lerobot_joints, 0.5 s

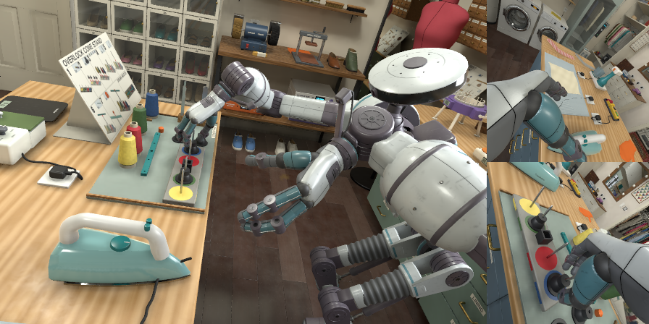R joints 105 44 -52 117 59 -84 17, 751 -109 951, 20 -14 -97, 75 66 6, 41, tips 21 26 153, 34 89 155, 9 88 154. L joints 46 99 19 142 -123 93 -15, 603 433 1163, 89 -13 -43, -4 -97 22, 119, tips 21 14 152, 30 -130 154, 6 -130 154. Torso joints 272. Base. Camera 684 951 1523, -9 -85 -51, -98 0 18
{"right_j1.pos": 105.1, "right_j2.pos": 43.6, "right_j3.pos": -51.9, "right_j4.pos": 117.2, "right_j5.pos": 58.9, "right_j6.pos": -83.7, "right_j7.pos": 16.8, "right_grip.pos": 35, "right_thumb_x.pos": 21.3, "right_thumb_y.pos": 26.5, "right_thumb_z.pos": 153.4, "right_index_x.pos": 33.9, "right_index_y.pos": 88.7, "right_index_z.pos": 155.0, "right_middle_x.pos": 8.8, "right_middle_y.pos": 87.6, "right_middle_z.pos": 154.5, "left_j1.pos": 46.5, "left_j2.pos": 99.1, "left_j3.pos": 19.2, "left_j4.pos": 141.8, "left_j5.pos": -122.8, "left_j6.pos": 93.4, "left_j7.pos": -14.8, "left_grip.pos": 100, "left_thumb_x.pos": 21.4, "left_thumb_y.pos": 13.5, "left_thumb_z.pos": 151.9, "left_index_x.pos": 29.9, "left_index_y.pos": -129.6, "left_index_z.pos": 153.6, "left_middle_x.pos": 5.8, "left_middle_y.pos": -130.1, "left_middle_z.pos": 154.5, "t1.pos": 272.2, "forward.pos": 0.0, "left.pos": 0.0, "turn_left.pos": 0.0}

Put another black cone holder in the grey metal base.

{"right_j1.pos": 105.2, "right_j2.pos": 50.4, "right_j3.pos": -48.0, "right_j4.pos": 115.0, "right_j5.pos": 67.5, "right_j6.pos": -80.0, "right_j7.pos": 2.6, "right_grip.pos": 34, "right_thumb_x.pos": 21.6, "right_thumb_y.pos": 27.5, "right_thumb_z.pos": 153.4, "right_index_x.pos": 33.9, "right_index_y.pos": 89.3, "right_index_z.pos": 155.0, "right_middle_x.pos": 8.7, "right_middle_y.pos": 88.0, "right_middle_z.pos": 154.4, "left_j1.pos": 46.8, "left_j2.pos": 98.7, "left_j3.pos": 19.1, "left_j4.pos": 141.9, "left_j5.pos": -122.8, "left_j6.pos": 93.6, "left_j7.pos": -15.1, "left_grip.pos": 100, "left_thumb_x.pos": 21.3, "left_thumb_y.pos": 13.5, "left_thumb_z.pos": 151.9, "left_index_x.pos": 29.9, "left_index_y.pos": -129.6, "left_index_z.pos": 153.6, "left_middle_x.pos": 5.8, "left_middle_y.pos": -130.1, "left_middle_z.pos": 154.5, "t1.pos": 271.9, "forward.pos": -0.1, "left.pos": 0.1, "turn_left.pos": 0.0}
